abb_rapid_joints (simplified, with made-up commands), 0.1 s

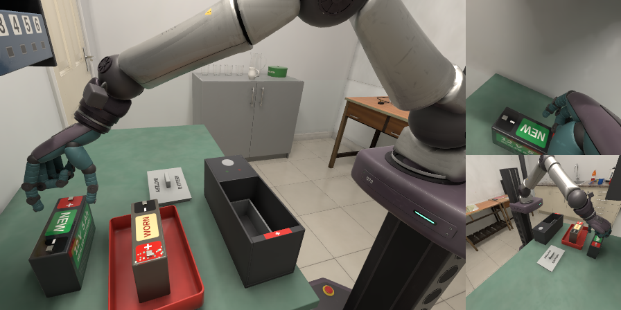R joints 6 59 -29 62 -108 -49 128, 739 -135 133, 0 30 -95, 100 -2 0, 42, tips 15 8 124, 15 86 126, 6 43 74, -10 40 66, -21 39 59. Torso joints 698. Base. Camera 591 269 410, -32 -83 -46, -94 33 6
MoveAbsJ [6.1,59.0,-28.8,61.8,-108.1,-48.9,127.7], v10, fine, tool0;
g_MoveTo 41.8;
Set_thumb [14.9,7.9,124.3];
Set_index [15.4,86.0,125.8];
Set_middle [6.2,43.5,74.0];
Set_ring [-9.8,39.8,65.6];
Set_little [-21.3,39.1,59.3];
Set_torso [698.3];
Set_base [0.0,0.0,0.0];

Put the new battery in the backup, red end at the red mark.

MoveAbsJ [6.9,60.8,-28.9,58.8,-107.9,-49.2,128.6], v150, fine, tool0;
g_MoveTo 41.7;
Set_thumb [15.1,7.4,124.3];
Set_index [15.4,85.8,125.8];
Set_middle [6.2,43.5,73.8];
Set_ring [-9.8,39.9,65.8];
Set_little [-20.9,39.0,59.0];
Set_base [-0.2,-0.1,0.0];
